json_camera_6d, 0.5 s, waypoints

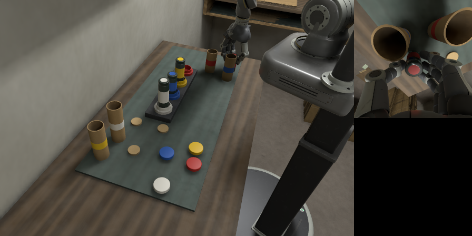R 282 -298 1291, -5 74 67, -56 -58 59, 37, tips 0 -29 176, 30 24 177, 0 31 179, -30 24 177. Base. Camera 720, 5 -74 -67
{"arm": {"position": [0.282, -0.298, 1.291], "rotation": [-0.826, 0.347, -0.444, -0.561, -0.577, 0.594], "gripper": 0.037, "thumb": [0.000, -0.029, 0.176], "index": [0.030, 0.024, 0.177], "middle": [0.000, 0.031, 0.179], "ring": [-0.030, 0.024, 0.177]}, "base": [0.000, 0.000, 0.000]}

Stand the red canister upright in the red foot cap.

{"arm": {"position": [0.250, -0.380, 1.218], "rotation": [-0.813, 0.358, -0.458, -0.579, -0.573, 0.579], "gripper": 0.022, "thumb": [0.000, -0.023, 0.174], "index": [0.030, 0.024, 0.177], "middle": [0.000, 0.022, 0.176], "ring": [-0.030, 0.024, 0.177]}, "base": [0.000, 0.000, 0.000]}
